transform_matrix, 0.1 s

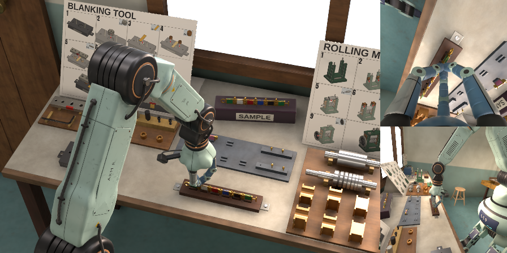R 382 -168 851, 0 1 -100, 99 -14 0, 0, tips 0 -6 146, 5 3 146, -5 3 146. Camera -641 -396 2171, 67 16 -73, 18 -98 -5
matrix: 0.139 0.990 0.002 0.382 0.990 -0.139 0.005 -0.168 0.005 0.001 -1.000 0.851; gripper: 0.000; thumb: 0.000 -0.006 0.146; index: 0.005 0.003 0.146; middle: -0.005 0.003 0.146

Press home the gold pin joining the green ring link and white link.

matrix: 0.138 0.990 0.000 0.382 0.990 -0.138 0.006 -0.170 0.006 -0.001 -1.000 0.858; thumb: 0.000 -0.005 0.145; index: 0.003 0.002 0.145; middle: -0.004 0.002 0.145
